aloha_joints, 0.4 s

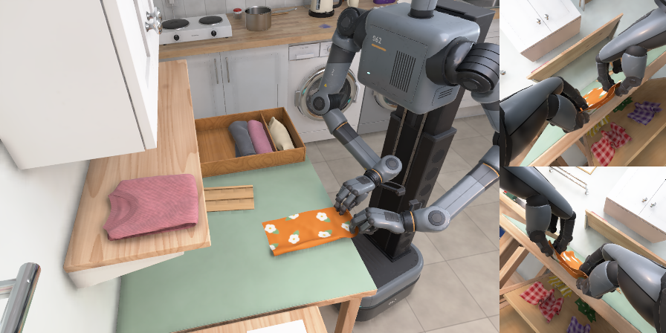R joints 19 9 -101 78 -58 -92 115, 339 115 828, 65 2 -76, 76 2 65, 0, tips 18 42 121, 24 58 124, 6 59 123, -14 43 57. L joints -39 21 -9 100 -52 36 57, 362 202 837, 51 -38 -77, -64 43 -64, 0, tips 17 -41 122, 24 -57 124, 6 -56 123, -14 -43 56. Torso joints 749. Base. Camera 956 689 1699, -34 -69 -64, -88 47 -5
[-0.683, 0.375, -0.159, 1.750, -0.903, 0.623, 0.987, 0.00, 0.017, -0.041, 0.122, 0.024, -0.057, 0.124, 0.006, -0.056, 0.123, -0.014, -0.043, 0.056, 0.335, 0.149, -1.757, 1.360, -1.008, -1.602, 2.010, 0.00, 0.018, 0.042, 0.121, 0.024, 0.058, 0.124, 0.006, 0.059, 0.123, -0.014, 0.043, 0.057, 0.749, 0.000, 0.000, 0.000]

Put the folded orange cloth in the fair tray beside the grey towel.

[-0.687, 0.370, -0.156, 1.752, -0.897, 0.632, 0.980, 0.00, 0.018, -0.051, 0.118, 0.024, -0.051, 0.122, 0.006, -0.052, 0.122, -0.013, -0.043, 0.056, 0.333, 0.155, -1.753, 1.386, -1.007, -1.607, 1.996, 0.00, 0.019, 0.050, 0.118, 0.024, 0.051, 0.122, 0.006, 0.054, 0.121, -0.013, 0.043, 0.057, 0.749, 0.000, 0.000, 0.000]
